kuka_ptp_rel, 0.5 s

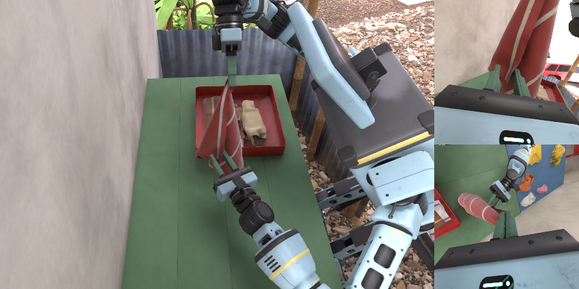R joints 161 12 -80 59 -46 92 -114, 503 24 432, -1 58 -81, 6 81 58, 2. L joints 92 54 -60 120 134 -6 -58, 539 71 203, 42 -90 15, -91 -42 0, 27. Torso joints 288. Base. Camera 583 736 974, -4 -68 -73, -100 6 0

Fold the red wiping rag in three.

R: GRIP(0.0)
L: PTP_REL {A1 0.05, A2 -0.02, A3 -0.06, A4 -0.03, A5 -0.01, A6 0.02, A7 0.02}
